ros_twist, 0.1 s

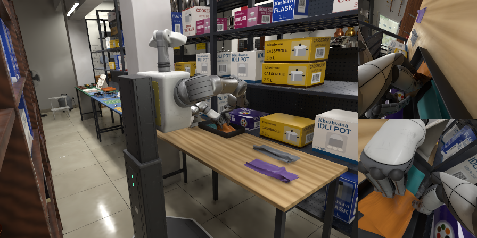R 682 208 49, 10 -14 -99, 6 99 -14, 0, tips 17 40 133, 17 62 134, 7 47 73, -11 45 65. L 609 202 41, 50 -12 -86, 0 99 -14, 0, tips 17 -41 134, 18 -61 136, 7 -47 74, -11 -44 65. Base. Camera -496 -1018 597, 50 82 -28, 84 -53 -6

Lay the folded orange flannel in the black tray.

right_twist: {linear: {x: 0.001, y: 0.015, z: -0.003}, angular: {x: 0.00, y: 0.00, z: 0.00}}
right_gripper: {position: 0.018}
right_thumb: {thumb_x: 0.006, thumb_y: -0.015, thumb_z: 0.010}
right_index: {index_x: 0.008, index_y: 0.021, index_z: 0.009}
right_middle: {middle_x: 0.000, middle_y: 0.000, middle_z: 0.000}
right_ring: {ring_x: 0.000, ring_y: 0.010, ring_z: 0.007}
left_twist: {linear: {x: 0.002, y: 0.027, z: -0.001}, angular: {x: 0.00, y: 0.00, z: 0.00}}
left_gripper: {position: 0.020}
left_thumb: {thumb_x: -0.011, thumb_y: 0.032, thumb_z: -0.010}
left_index: {index_x: -0.006, index_y: 0.007, index_z: -0.018}
left_middle: {middle_x: 0.000, middle_y: 0.006, middle_z: 0.018}
left_ring: {ring_x: 0.006, ring_y: 0.015, ring_z: 0.031}
cmd_vel: {linear: {x: 0.000, y: 0.000}, angular: {z: 0.00}}
